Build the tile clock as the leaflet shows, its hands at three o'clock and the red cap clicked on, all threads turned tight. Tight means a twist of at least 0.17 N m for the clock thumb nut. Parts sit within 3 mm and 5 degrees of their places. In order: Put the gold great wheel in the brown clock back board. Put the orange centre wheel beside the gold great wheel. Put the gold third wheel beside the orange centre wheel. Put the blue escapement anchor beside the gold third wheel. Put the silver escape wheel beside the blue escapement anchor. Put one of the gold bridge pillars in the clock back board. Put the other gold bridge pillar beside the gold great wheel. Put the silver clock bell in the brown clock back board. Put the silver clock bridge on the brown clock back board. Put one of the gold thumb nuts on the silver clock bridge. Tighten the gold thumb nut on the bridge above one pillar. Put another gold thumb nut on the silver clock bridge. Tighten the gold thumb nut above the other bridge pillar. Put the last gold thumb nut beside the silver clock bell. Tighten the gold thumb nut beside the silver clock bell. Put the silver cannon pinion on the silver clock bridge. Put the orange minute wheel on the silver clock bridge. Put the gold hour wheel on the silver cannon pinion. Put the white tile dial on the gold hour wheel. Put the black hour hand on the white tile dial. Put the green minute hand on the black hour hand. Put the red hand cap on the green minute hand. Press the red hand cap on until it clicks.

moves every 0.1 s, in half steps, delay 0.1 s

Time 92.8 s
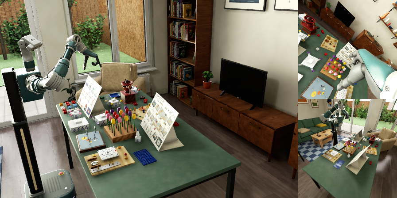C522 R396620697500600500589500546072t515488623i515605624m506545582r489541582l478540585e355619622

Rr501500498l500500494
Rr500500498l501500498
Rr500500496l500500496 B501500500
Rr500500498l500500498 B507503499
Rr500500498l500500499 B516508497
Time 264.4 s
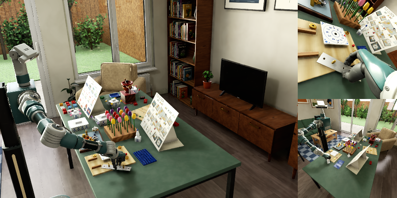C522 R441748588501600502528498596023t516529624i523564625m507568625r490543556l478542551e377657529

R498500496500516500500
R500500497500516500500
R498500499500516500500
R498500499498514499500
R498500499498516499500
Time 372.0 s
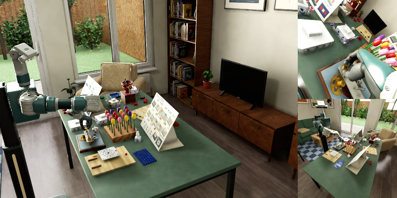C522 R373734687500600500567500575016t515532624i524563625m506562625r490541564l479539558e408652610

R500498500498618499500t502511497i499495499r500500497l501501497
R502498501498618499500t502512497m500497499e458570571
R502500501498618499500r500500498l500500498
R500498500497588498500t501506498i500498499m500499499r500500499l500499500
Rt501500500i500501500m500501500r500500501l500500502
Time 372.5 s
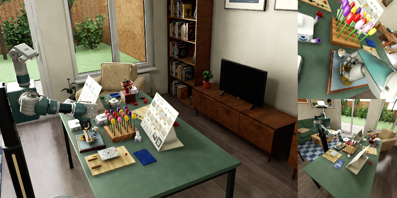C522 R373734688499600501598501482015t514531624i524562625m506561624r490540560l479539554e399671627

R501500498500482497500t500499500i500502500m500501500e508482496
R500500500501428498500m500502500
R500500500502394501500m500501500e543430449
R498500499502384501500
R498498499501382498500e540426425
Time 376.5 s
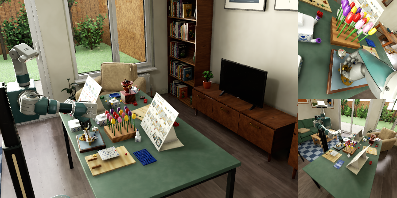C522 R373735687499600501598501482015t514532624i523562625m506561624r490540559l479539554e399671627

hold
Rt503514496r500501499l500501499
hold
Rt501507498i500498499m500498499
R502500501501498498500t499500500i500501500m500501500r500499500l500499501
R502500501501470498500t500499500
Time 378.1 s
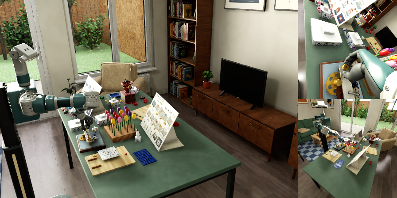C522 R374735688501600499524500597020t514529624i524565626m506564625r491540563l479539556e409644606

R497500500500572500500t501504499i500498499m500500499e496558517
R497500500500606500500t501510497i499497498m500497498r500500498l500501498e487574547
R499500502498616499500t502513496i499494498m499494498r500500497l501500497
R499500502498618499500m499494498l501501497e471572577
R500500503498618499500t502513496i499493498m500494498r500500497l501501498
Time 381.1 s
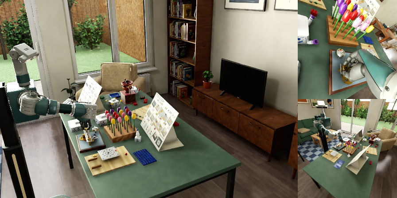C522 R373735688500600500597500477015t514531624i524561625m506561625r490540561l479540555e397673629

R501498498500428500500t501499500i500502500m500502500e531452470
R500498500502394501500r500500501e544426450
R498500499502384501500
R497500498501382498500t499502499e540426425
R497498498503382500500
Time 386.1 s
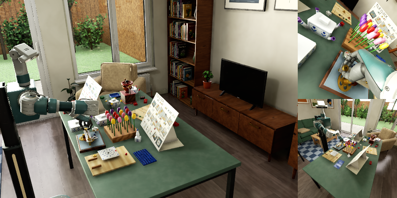C522 R374735688500600500589500545021t514528624i523565625m506563624r490541558l478541552e403664620

R496498499503382500500e524424427
R496498499503382500500t501500500i500501500m500502501r500500502l501499502
R497496500502412501500t501504500i500496500m500497501r500500508l501498507
R499496502502458501500i500496500m500501500
R498498503500518500500t500502500i500500499m500500499r500500505
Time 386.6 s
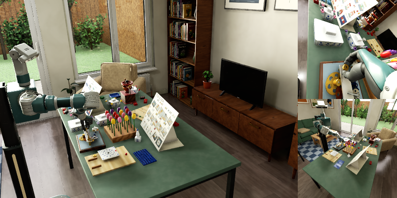C522 R374735688500600500521500598018t515531624i524565625m506563625r490540563l479539557e409645605

R497500500500574500500t501506498i500498499m500498499r499500500l500501500e496558517
R497500500500606500500t502512496i499496498m500495498r500500497l501500497e488572545
R498500503500616500500t502512496i499495499l501500497
R499500504498618499500i499494499m500495499r500500497l501500497e471572577
R500500503498618499500t503512497r500500497l501500498
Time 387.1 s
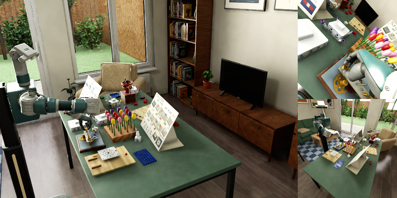C522 R373735687499600500581500559015t514533623i523564625m506562624r490540563l479539556e407658612

R500500503497618498500l500500498e457570572
R500500503498618499500i499496499r500500498e453568565
R500500503498588499500t501506498i500498499m500499499r500500499e467538548
R502500501498542499500t500500499i500501500m500501500r500500501l500500501
R502500501498482499500t500499500i500501500m500501500
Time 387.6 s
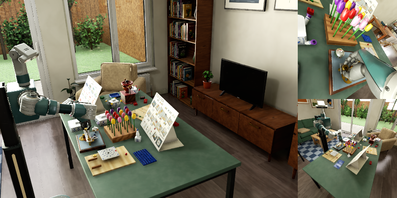C522 R373735687500600500597501474016t513531624i523562625m506561624r490540560l479539554e397674629

R502500501501428498500t501499500i500502500m500502500e529450472
R500498500501396498500
R498498499501386498500e543428435
R497498498500384500500
R498498499502382501500t500502499i500499500e532424422
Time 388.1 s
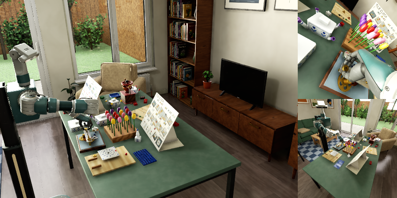C522 R373735688500600500589500545020t514528624i523564625m506563624r490540561l479539555e403662621

R497498500502382501500
R497498500502384501500t501500501i500502501m500501501r500500504l500500503e517420441
R497496500503414500500t501502501m500497501r500500505l500500505
R497496500502458501500t501503501m500501501
R496500502502518501500t501503499i500498499m500499499l501500501
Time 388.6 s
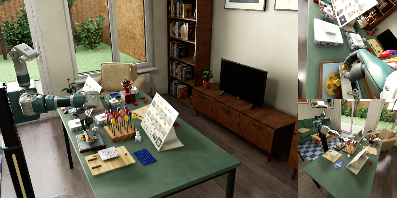C522 R374735688501600500521500598019t515530624i523566625m506563625r490540565l478539559e409644606

R498502503500572500500t501507498i500495499m500497498r500500498l501500498e497554518
R499500502500606500500t501508497r500500497
R498500503498618499500t501508498i499496500m500496499r500500497l501500497e480574567
R499500502498620499500t502510497i499496499m500496499r500500497e471572577
R500500503498618499500t502511497m500495499r500500497l501500497
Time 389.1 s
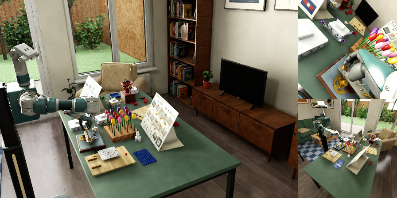C522 R373735687500600500580500560016t514532624i524563625m506562625r490540563l479539557e407656613

R500500503498618499500t503513496i499495498m499495498r500500497e458574568
R500500500498618499500i499496499m499496498l500500498
R500500500498590499500t502506498i500499499m500499499r500500499l500500499e463552543
R500500500498544499500t500499500i500501500m501501500r500500502l500500501
R502498501500484497500i500501500m501501500r500500502
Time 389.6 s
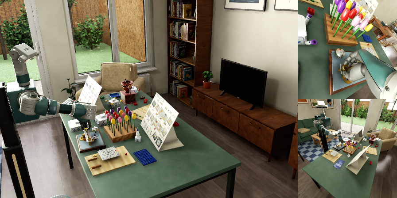C522 R373735688499600500597501475016t513531624i523562624m506562624r491540560l479539554e397674628

R500498500501428498500t500499500i500502500m500502500
R500498500501396498500e543434449
R500500497500386500500e545424436
R497498498500384500500
R496498499502382501500e532426422
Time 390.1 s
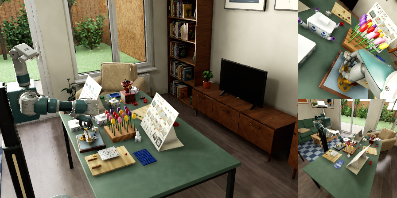C522 R374735688500600499590500545021t514528624i523564624m506564624r491540561l479539555e403663621

R497498500502382501500
R497498500502384501500t502501500i500503501m500501501r499500504l500500503e518418439
R497496500504414501500t502505500i500501501m500497501r499501505l500500504
R497496500503460500500i500502501
R496500502500518500500t500502500i500499500m500499500r500501501
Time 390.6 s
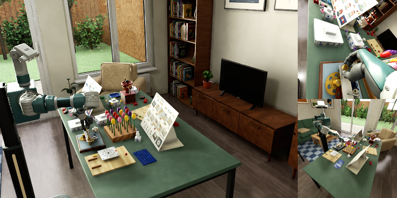C522 R374735688501600500521500598019t515531624i524566625m506563626r490540565l479539559e409645606

R496500502499572502500t500506498i500497499m500498498r500500498l500500499e495552521
R497502500499606502500t501509497i499495498m500496497r500500497l501500497
R499500502500616500500t502510497i499495499r500500497e479574566
R498500503498618499500t503510497m500496499r500500497l501501497
R499500504498618499500t503511497i500495499r500500497e462572579
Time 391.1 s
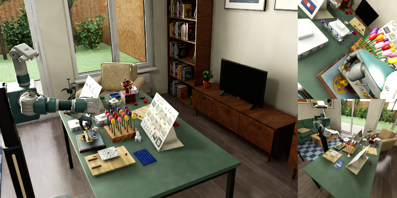C522 R373735687499600500580500560015t514533623i523564625m506562624r490540563l479539556e407657612

R500500503498620499500i500496499r500500497l500500498
R502500501498618499500t503512497i500496499m500496499l500500498e452570562
R502500501497590498500t502506499i499498500m500498500l500500499
Rt501500500i500501500m500501500r500500501l500500501
R502500501500484497500t501500500i500502500m500502500
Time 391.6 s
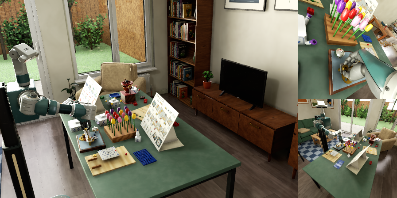C522 R373735687499600500597501474015t513531624i523563625m506561625r490540560l479540554e397674628

R500500500501428498500t501500500i500503500e531454470
R500500500503396500500i500501500r500500501
R498498499502386501500i500499500e546424434
R498498499500384500500t500502499
R498498499501384498500t499502499e535424422
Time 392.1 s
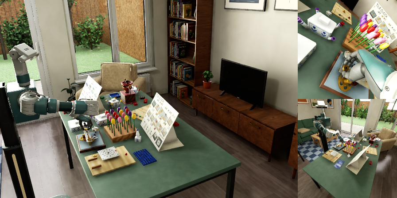C522 R373735688500600500589500545019t514529625i523564625m506563624r490540561l478540555e403664620

R497498500503384500500t499502499
R497498500502384501500t501500500i500502501m500501501r500500502l501500502e518418439
R497496500502412501500t501502500i500501500r500500505l500499505
R497496500502458501500t502507498i500497499m500497499r500500502l500499503
R497500500502518501500t502512497i499494499m500494498r500501498l500501498
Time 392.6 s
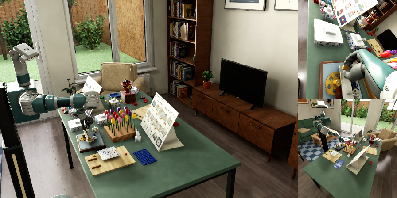C522 R374735688501600500521500598018t514531624i524565625m506564625r490540565l479539558e409645606

R499500502500574500500i499494499r500500497l501501497e495558518
R499500502500606500500r500500497
R498500503498616499500t501511497i499494498m499495498r500500497l501501498e479574568
R500500503498618499500t502513496i499494498m499494498l500500498
R500500503498618499500r500500497l500500498e462570579
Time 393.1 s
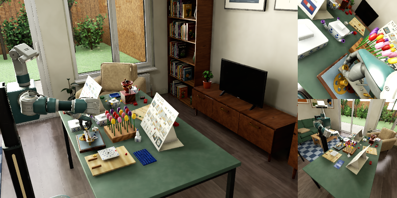C522 R373735687500600500580500560015t514532624i523563625m506562625r490540560l479540555e407658612

R502500501498618499500m500495498l500500498
R502500501498618499500r500501498l500501498e453566565
R500500500497590498500e464540548
R501500498497546498500
R501500498t502514496r499501499l500501499
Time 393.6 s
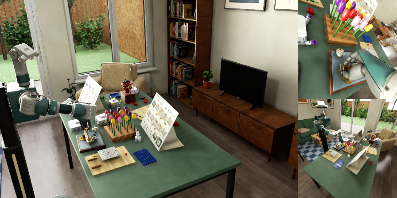C522 R373735688500600500597500474015t514532624i523562625m506561625r491541558l479541552e397674629

hold
Rm500496499
Rt501506498i500498499m500498499
Rt500499500i500501500m500500499r501500501l500499500
R503500500501470498500m500501500
R500500500501426498500t500499500i500502500m500502500e533450470
R498500499500394500500
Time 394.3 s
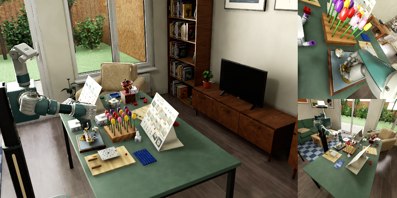C522 R373735688500600500598500479018t514529624i523563625m506561624r491542557l478541551e397673629

R498498499500384500500i500500501e545424436
R498498499502384501500i500499500
R497498500502384501500e534426419
R496498499502382501500e525424425
R496496499503382500500t501500501i500502501m500501501r499499502l501499502e516418443
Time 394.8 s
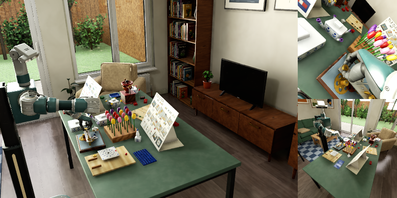C522 R374735688500600499572501570019t514529624i523564625m506563624r491542558l478541551e407656613

R497496500504412501500t501502501m500500501r499498509l501498508
R497498500502458501500t501508498i500497499m500497499r499499507l501498507
R496500502499518502500t502517495i499490498m500491497r500501501l500500502
R498500503500572500500t502521493i499488497m499489496r500500497l501500497e495558518
R499500502500606500500r500500497e488576542
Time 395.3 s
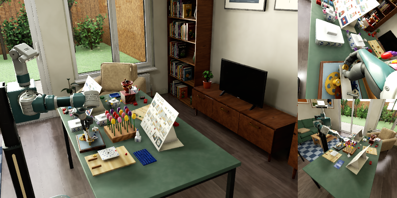C522 R374735688500600499526501597015t515533624i524564625m506562625r490540564l479539558e409645606

R499500502500618500500t503520493r500500497l501501498e478576567
R499500502498618499500l500501498
R500500503498618499500r500501497l500500498e464570577
R502500501498618499500l500500498
R502500501497618498500t504520493m500493497
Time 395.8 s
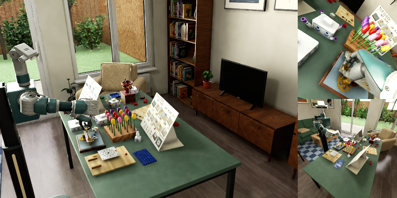C522 R373735687499600501595501532013t514533624i524562625m505560624r490541560l479540554e403664621

R500500500497590498500t502510497i499496499m500497499e463554543
Rt500501500i500501500m500501500r500500501l500500501
R500500500501482498500t500499500i500501500m500501500
R500500500501428498500t501499500i500502500m500502500
R500500500501396498500t501499500i500503500m500502500e543432449
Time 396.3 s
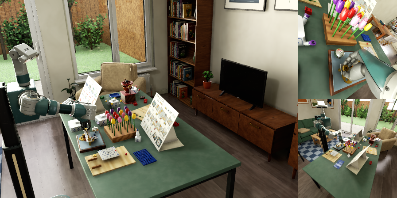C522 R373735688500600500598500480017t513530625i524563625m505561625r490541559l479540553e397674629

R498498499500386500500t500499500m500503500
R498498499500384500500m500502500e541426424
R498498499502384501500t499500499e532428422
R497498500502384501500t500500499r500500502l500500502
R496496499502384501500t501501500m501501501r500499505l501499504e517420441
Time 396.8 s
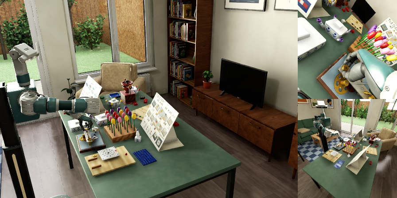C522 R374735688500600499571500570021t514528624i524566625m505564625r490541559l479540553e407656613

R497496500503412500500t501504500i500495500m501496500r500499506l500499506
hold
R496500502502518501500t501500500i500499500m500499500l500500502
R497500500499572502500t501506499i499498499m500498499l501500500e496554517
R497500500499606502500t502514495i498495497m499495497r500500497l501500497e488570545
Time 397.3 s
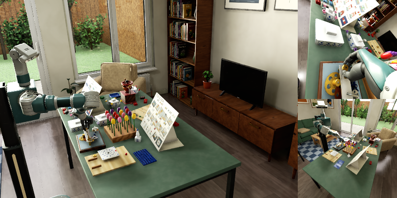C522 R374735688501600500526500597017t514530624i524563626m506562625r490540566l478539560e409646605

R499500502498618499500t503520493i498491497m499491496
R500500503498618499500r500500497e469576576
R500500503498618499500t502518494i499490498m500491497r500500497l501501497e462570579
R500498503500618497500i499491497m500492497
R502498501498618499500m500493497r500500497e452572562
